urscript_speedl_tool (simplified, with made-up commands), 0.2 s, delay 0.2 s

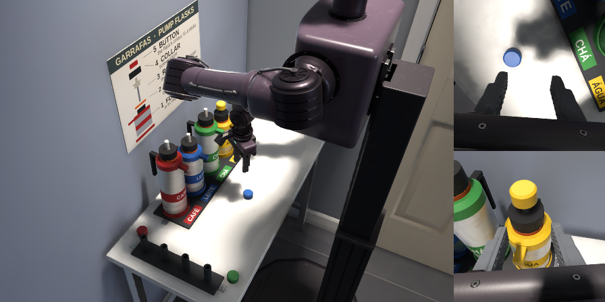R 41 888 1220, -85 49 18, 21 0 98, 50. L 48 969 1009, 0 100 0, -47 0 88, 50. Base. Camera 1111, 0 67 74, 100 0 0

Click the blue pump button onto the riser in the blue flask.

right: speedl(in_tool([0.000, 0.000, 0.000, 0.00, 0.00, 0.00]), a=5)
right: rq_move(140)
left: speedl(in_tool([-0.024, -0.058, 0.147, 0.00, 0.00, 0.00]), a=5)
left: rq_move(139)
set_base([0.000, 0.000, 0.00])
